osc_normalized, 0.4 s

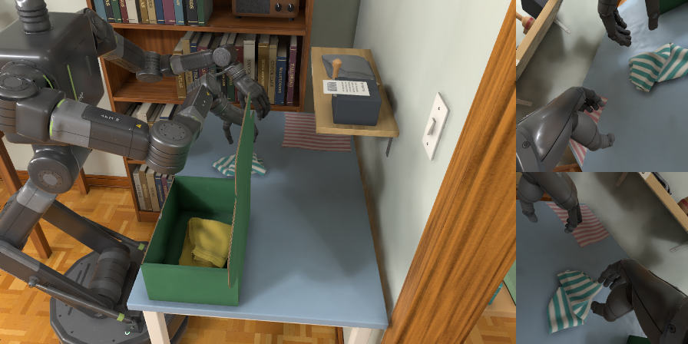R 476 119 880, 0 -1 -100, 97 26 0, 39, tips 15 20 124, 21 74 126, 4 73 126, -12 73 122, -28 75 110. L 516 315 863, 15 9 -98, -73 68 -5, 59, tips 15 -12 124, 21 -85 125, 4 -86 125, -13 -88 122, -28 -93 108. Base. Camera 526 -984 1623, 1 78 -62, 100 0 1

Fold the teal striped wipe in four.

[-0.201, -0.073, -0.043, 0.015, -0.001, 0.273, 0.13, 0.000, 0.000, 0.000, 0.000, 0.000, 0.000, 0.000, 0.000, 0.000, 0.000, 0.000, 0.000, 0.003, 0.014, -0.004, 0.001, -0.176, -0.003, -0.069, 0.084, 0.215, 0.10, 0.000, 0.007, 0.000, 0.000, 0.035, -0.001, 0.000, 0.045, 0.001, 0.000, 0.054, 0.000, 0.001, 0.063, -0.001, 0.000, 0.000, 0.000]
